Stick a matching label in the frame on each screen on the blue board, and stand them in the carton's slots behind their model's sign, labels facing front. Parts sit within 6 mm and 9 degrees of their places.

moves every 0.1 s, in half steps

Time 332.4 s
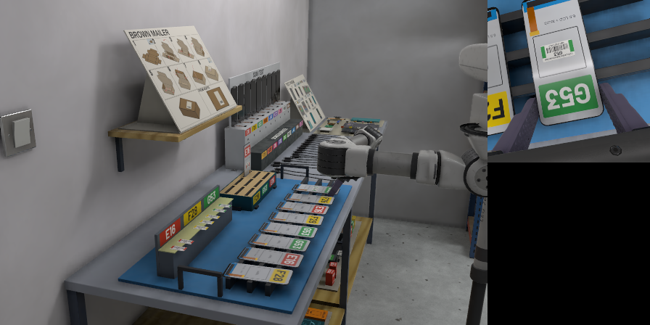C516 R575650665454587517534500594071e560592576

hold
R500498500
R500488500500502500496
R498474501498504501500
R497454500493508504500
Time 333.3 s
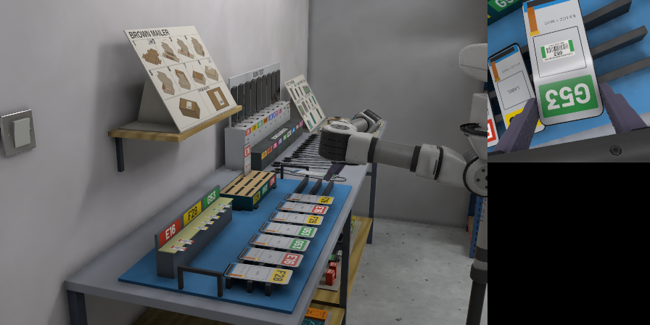C516 R572635665451586511550518585071e562580578

R466448500452552518500
R464450502450554519500
R462450502449554518500
R459452504448554519500
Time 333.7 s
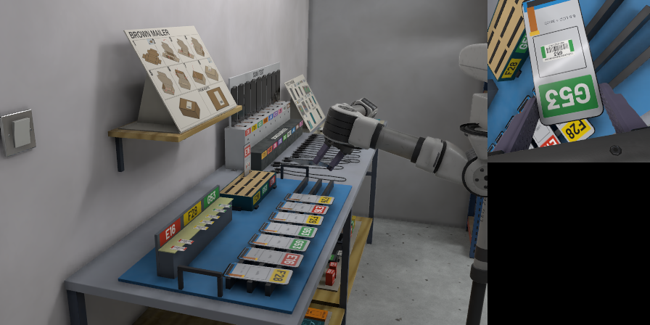C516 R566626666443582502570546555071e565569581

R454454505449554520500
R450456506450554519500
R443458507449554518500
R437462510449554518500
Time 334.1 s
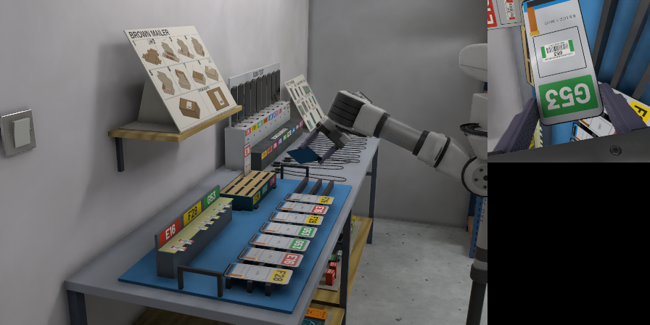C516 R554616667432573498573568499071e569560582

R434466510450556519500e506476492
R430468511450556519500e494498487
R425470512448554519500e486516483
R424474513448554519500e483522483
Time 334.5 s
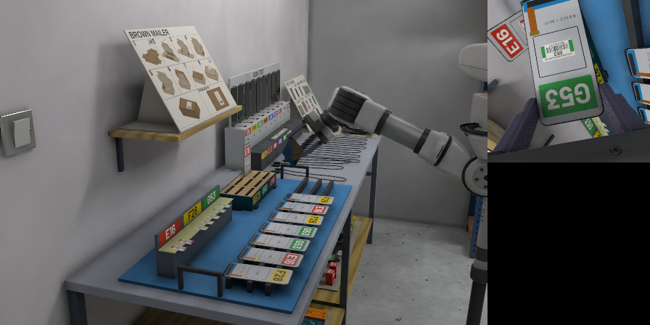C516 R540610669423563502554567449071e569559580

R421476513449554520500e482522476
R417478514450556519500e484514472
R415482515449556518500e482518473
R411482516449554518500e486510475
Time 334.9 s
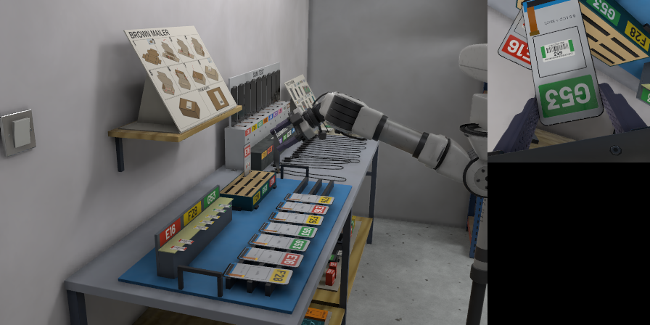C516 R523605672417555512519547414071e565562575

R407488518450554519500
R405496519452552518500
R408504519455550518500
R419510520462542514500
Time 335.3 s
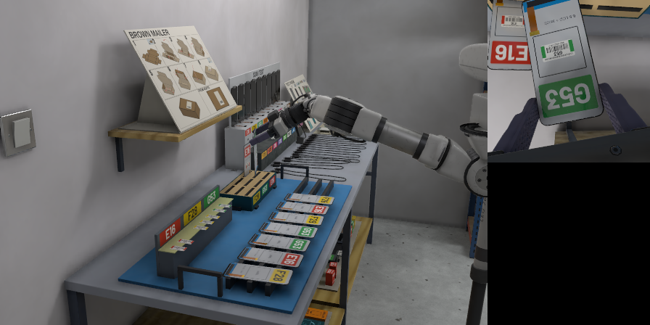C516 R504604676417551524481515403071e564563572

R434514515472530511500
R454516514484518506500
R469516511
R487510506497504500500
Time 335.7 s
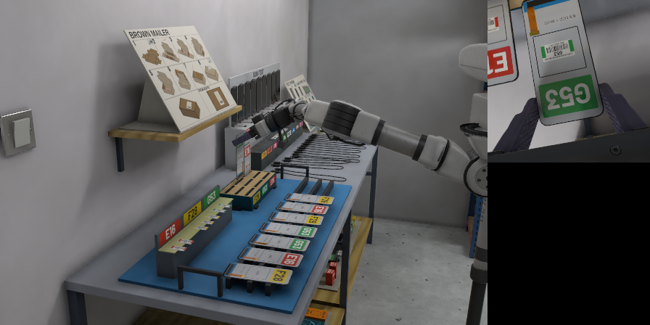C516 R493608678419550529466500406071e564566574

R497504503
hold
hold
R500510500
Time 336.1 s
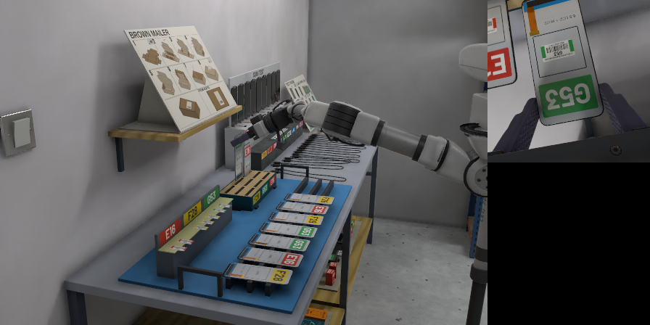C516 R493608678419551530465499406071e564566574

R500518500
R500528500
R500532500
R500536500
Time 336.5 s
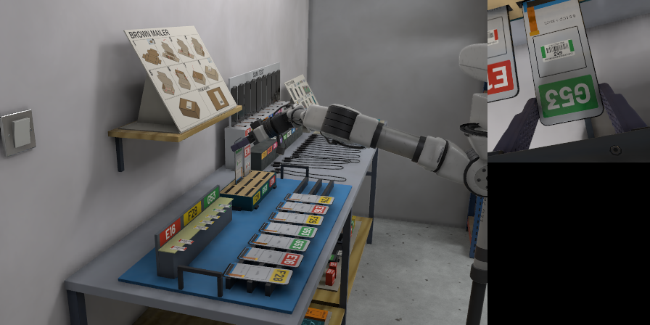C516 R493613678419551530465499406071e563568574

R500536500
R501532502
R501526502
R500520500
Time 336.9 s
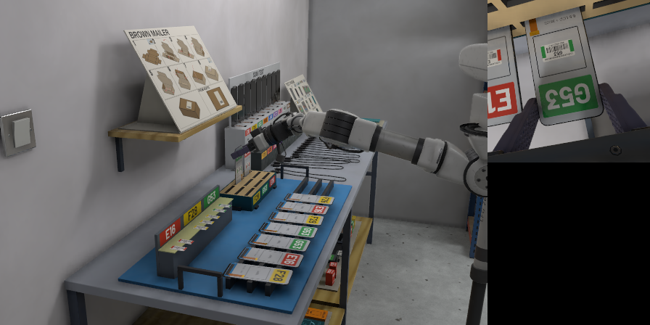C516 R493620679419551530465500406071e562571575

R500518497
hold
R500504500
hold
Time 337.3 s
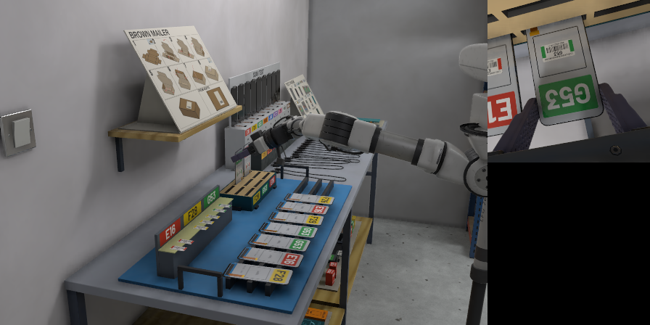C516 R493622678419551530465500406071e562572575

hold
R500502500500500500510
R500502500500500500505
hold
hold
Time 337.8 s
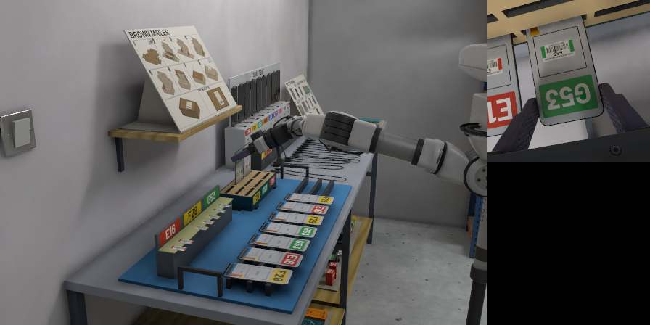C516 R493622678419551530465499406079e562573575

R502498499
R510492496
R522486492502500499500
R540476482502500496500
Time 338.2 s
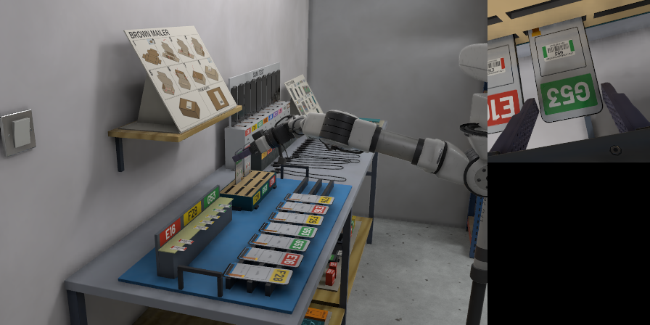C516 R495621678419551530465500406076e562571574

R550468470502498493500
R546474452509492492500
R533490437518488490460
R519508415529480488460
